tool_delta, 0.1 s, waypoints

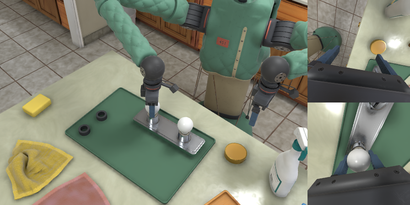R -5 907 865, 0 100 0, -6 0 -100, 58. L 392 851 788, 0 100 0, -61 0 -79, 110. Camera 1004, 0 71 70, 100 0 0

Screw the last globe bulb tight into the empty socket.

R500500502500500555513 L500500500500501500500
